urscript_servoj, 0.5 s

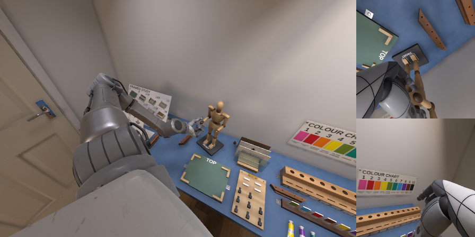R joints 65 69 -100 133 -10 -74 135, 596 -200 332, 47 23 -85, 87 -30 40, 72, tips 9 -9 133, 17 111 135, 6 47 84, -11 44 71. L joints 7 86 -59 112 -43 -31 -35, 539 480 239, 99 15 6, -10 26 96, 28, tips 14 -20 135, 16 -82 136, 7 -47 80, -11 -44 71. Torso joints 858. Base. Head 57 42. Camera 100 71 803, 40 62 -67, 84 -55 0
servoj([1.1281, 1.2086, -1.7455, 2.3254, -0.1669, -1.2900, 2.3634]) # right
rq_move(78) # right
set_thumb([0.009, -0.009, 0.133]) # right
set_index([0.017, 0.111, 0.135]) # right
set_middle([0.006, 0.047, 0.084]) # right
set_ring([-0.011, 0.044, 0.071]) # right
servoj([0.1205, 1.5008, -1.0242, 1.9461, -0.7483, -0.5376, -0.6148]) # left
rq_move(187) # left
set_thumb([0.014, -0.020, 0.135]) # left
set_index([0.016, -0.082, 0.136]) # left
set_middle([0.007, -0.047, 0.080]) # left
set_ring([-0.011, -0.044, 0.071]) # left
set_torso([0.858])
set_base([0.000, 0.000, 0.0000])
set_head([0.9908, 0.7345])

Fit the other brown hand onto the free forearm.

servoj([1.1508, 1.2710, -1.7459, 2.3268, -0.1368, -1.1905, 2.3151]) # right
rq_move(99) # right
set_thumb([0.010, -0.001, 0.134]) # right
set_index([0.016, 0.105, 0.135]) # right
set_middle([0.006, 0.047, 0.080]) # right
set_ring([-0.011, 0.043, 0.070]) # right
servoj([0.0893, 1.5108, -1.0168, 1.9668, -0.7758, -0.5554, -0.5972]) # left
rq_move(186) # left
set_thumb([0.013, -0.021, 0.134]) # left
set_index([0.016, -0.081, 0.136]) # left
set_base([0.000, 0.000, 0.0003])
